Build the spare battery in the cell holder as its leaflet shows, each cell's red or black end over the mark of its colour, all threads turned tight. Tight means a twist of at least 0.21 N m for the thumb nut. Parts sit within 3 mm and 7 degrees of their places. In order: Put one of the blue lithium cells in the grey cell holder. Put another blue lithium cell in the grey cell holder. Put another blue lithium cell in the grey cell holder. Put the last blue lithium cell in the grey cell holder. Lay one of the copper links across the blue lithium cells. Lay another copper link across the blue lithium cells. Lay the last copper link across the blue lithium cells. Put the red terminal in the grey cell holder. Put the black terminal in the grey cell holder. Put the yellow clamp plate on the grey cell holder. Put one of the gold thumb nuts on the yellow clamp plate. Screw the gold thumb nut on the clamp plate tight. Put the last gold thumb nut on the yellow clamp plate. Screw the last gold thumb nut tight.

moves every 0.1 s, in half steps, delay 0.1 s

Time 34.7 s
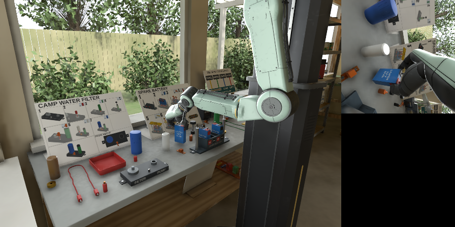C517 R512594508533579552416500554031t520522648i519591650m508552581r487548572e582541405

R500478500m500500497r500501497
R500490500500500498500
Rm500501498r500501498
hold
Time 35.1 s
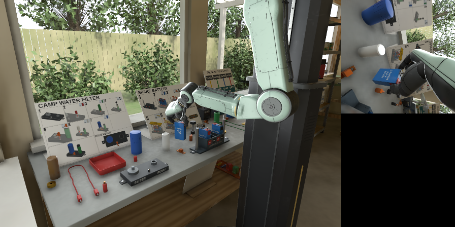C517 R512591508533579552416500554031t520522648i519591650m508553577r487550569e582541405

Rm500502499r500502499
hold
hold
R508478503
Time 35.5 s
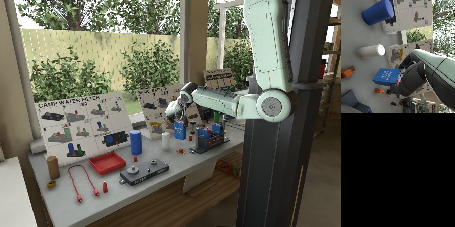C517 R512591508534579552416500554032t520522648i519591650m508554576r487552567e582541405

R517454508500504500500
R534440514500510500500
R556434521500514500500
R574436518500516500500
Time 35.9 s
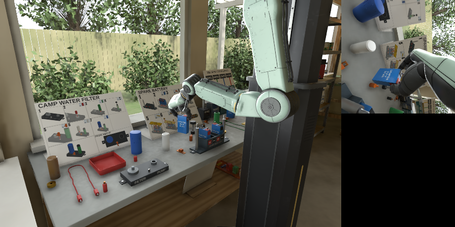C517 R518581510536579550419500558032t520522648i519591650m508554576r487552567e581540403

R585442511500518500500
R593452500500520500500
R596460488500522498500
R598474478500520498500
